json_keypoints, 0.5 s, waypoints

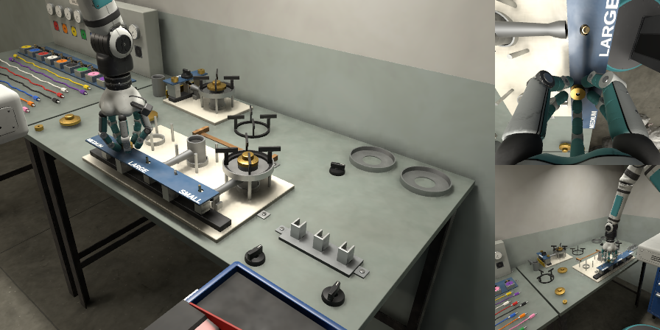R 434 39 85, 0 0 -100, -60 80 0, 33, tips 0 -24 146, 23 -8 146, 15 20 147, -15 20 147, -23 -8 147. Base. Camera -88 -809 589, 65 56 -51, 66 -75 0
{"arm": {"points": [433.9, 38.6, 204.7, 449.5, 17.3, 84.7, 417.7, 60.2, 84.8], "thumb": [0.0, -24.3, 146.1], "index": [23.0, -7.8, 146.1], "middle": [14.8, 20.1, 147.1], "ring": [-14.8, 19.9, 146.6], "little": [-23.4, -7.6, 146.6]}, "base": [0.0, 0.0, 0.000]}

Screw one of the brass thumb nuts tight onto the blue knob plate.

{"arm": {"points": [433.2, 38.3, 205.1, 454.3, 35.4, 85.1, 412.1, 42.2, 85.1], "thumb": [0.0, -20.3, 147.1], "index": [19.1, -6.3, 146.7], "middle": [10.8, 15.1, 147.0], "ring": [-11.9, 15.9, 146.6], "little": [-18.4, -5.6, 146.6]}, "base": [0.4, -0.1, 0.000]}
